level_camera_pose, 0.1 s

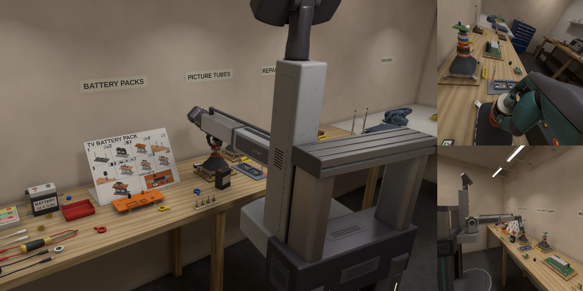R 2 628 1674, -2 96 29, 100 -1 9, 20, tips 19 17 122, 20 73 123, 7 33 70, -8 29 64, -17 31 57. Base. Camera 1603, 1 35 94, 100 -2 0
R501657668498596529600499509020t500500500i500500500m500500500r500500500l500500500 B500500500

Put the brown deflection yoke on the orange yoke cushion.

R501662669498596529600499509005t504533489i500467490r500500499l501500501
